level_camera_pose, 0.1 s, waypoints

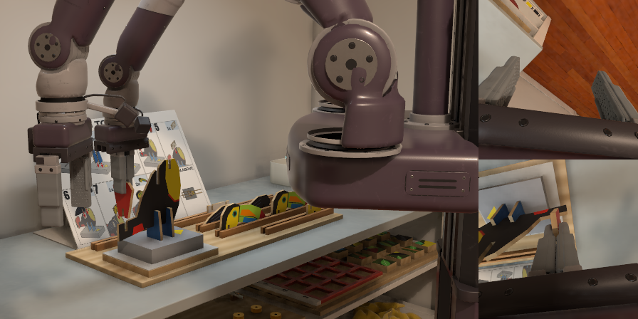R -227 306 1309, 0 100 1, -68 0 -73, 5. L -242 249 936, 0 100 0, -15 0 -99, 94. Base. Camera 1267, 0 19 98, 100 0 0
R443576577500600501432500427005 L440562484500600500485500401094 B500500500

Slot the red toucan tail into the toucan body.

R444577578501600500432501427000 L439562484 B501500500
